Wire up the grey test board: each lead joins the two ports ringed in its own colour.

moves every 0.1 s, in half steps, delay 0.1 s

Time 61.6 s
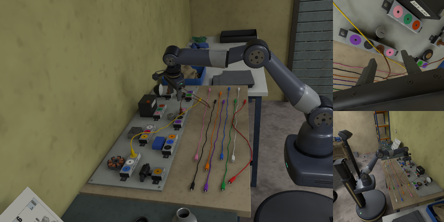C527 R499632557502594534444473578056e580577515

R549496555515480470500
R548498557515480470500
R547500555516480472500
R547504555516480472500
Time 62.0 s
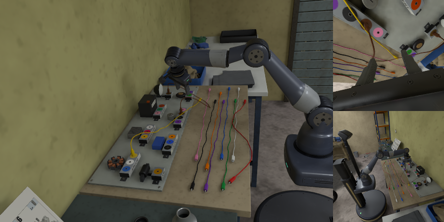C527 R509632569516587546428479566056e581577517

R547506555516480472500
R544512555516480472500
R541518552514482473500
R540524553514482473500
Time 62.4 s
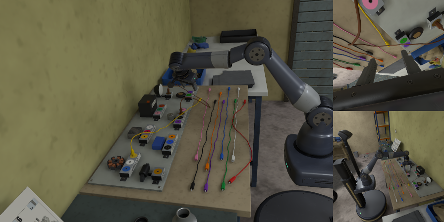C527 R519635581526577559415489552056e582576519

R536524551516482475500
R530522540512484480500
R522516528507490487500
R512508516505496493500
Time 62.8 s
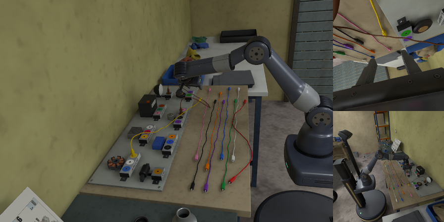C527 R525640591530566569409499541056e583576521

hold
hold
hold
R509502511498500501465
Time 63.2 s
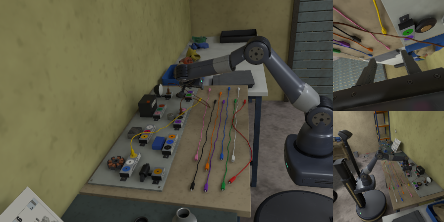C527 R526641592531564570408500540056e582577521

R516506526
R521510542
R523518551500502500500
R523534545
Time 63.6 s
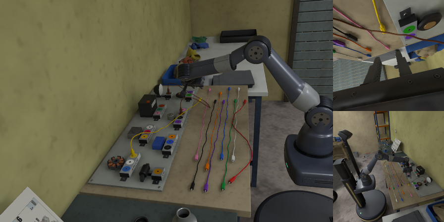C527 R530643600531565570409500540025e583577525

R518550535
R512558521
R509556511
R504548505501502502500
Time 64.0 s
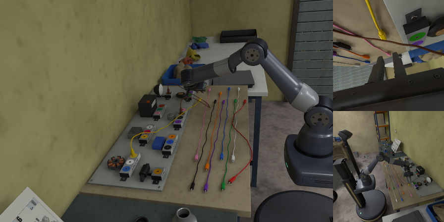C527 R532655606531565570409500541021e581581529

R501534502
R501524494
R497516487
R493510482
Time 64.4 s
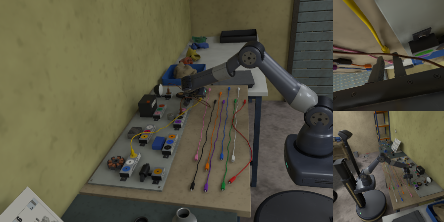C527 R532661605532564570409500542021e579584530

R495508484
R498506491
hold
hold
